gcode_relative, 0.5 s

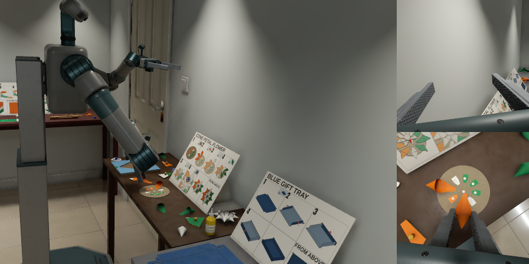R 373 -149 63, 24 -18 -95, -61 -79 0, 35. L 586 59 593, 66 -75 -7, -75 -66 3, 128. Camera -121 -1799 758, 42 87 -25, 91 -41 7

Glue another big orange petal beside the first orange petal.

T1 G91 G1 X-2.7 Y5.6 Z-6.6 A0.1 B0.0 C-0.5 S30.8
T2 G91 G1 X-0.1 Y0.0 Z0.1
